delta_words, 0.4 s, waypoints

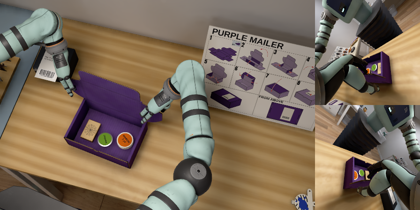R -17 1164 472, -10 99 8, -88 -4 -48, 47, tips 13 15 104, 18 87 105, 4 63 105. L -289 1166 585, 13 99 -1, -29 5 95, 55, tips 13 -8 105, 18 -87 105, 4 -64 105. Base. Camera 1346, -1 92 39, 100 1 0

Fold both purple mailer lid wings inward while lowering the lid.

R right 0 close 6t500502500i500500500m500492500 L right 0 close 8t500496500i500500500m500508500 B500500500
